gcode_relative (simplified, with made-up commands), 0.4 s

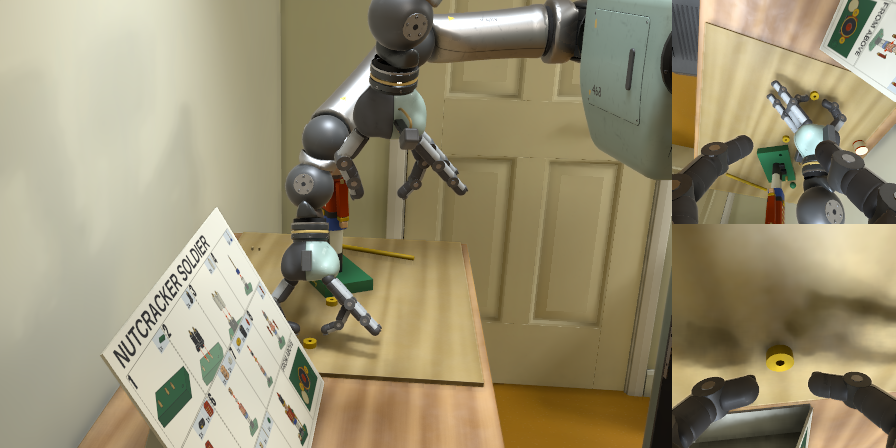R 606 73 30, 1 37 -93, -99 15 5, 32, tips 0 -26 129, 23 101 130, 0 24 131, -23 101 130. L 519 179 299, 3 -25 -97, 100 7 1, 46, tips 0 33 145, 23 -102 129, 0 -31 147, -23 -102 129. Base. Camera 668 1179 590, -8 -94 -32, -100 8 2

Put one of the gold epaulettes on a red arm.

T1 G91 G1 X0.7 Y-0.3 Z-0.4 A0.0 B0.0 C0.0 S32.0
T2 G91 G1 X-0.3 Y-0.4 Z0.0 A0.0 B0.0 C0.0 S45.6
